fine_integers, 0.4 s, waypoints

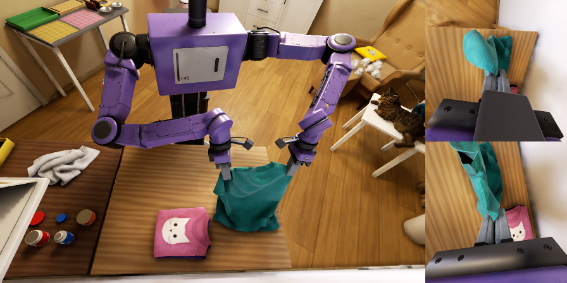R 497 21 262, 43 16 -89, 88 -30 37, 7. L 534 259 264, 29 -10 -95, 89 -32 31, 6. Base. Camera 743 -157 883, -52 22 -82, 25 96 10
49686,2145,26223,23343,17661,6862,685,53352,25949,26399,23519,16540,2660,647,0,0,0

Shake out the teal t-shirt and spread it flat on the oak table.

44225,2924,21893,22662,18111,6873,702,47917,26675,21931,23200,16686,2570,543,-12,0,-1
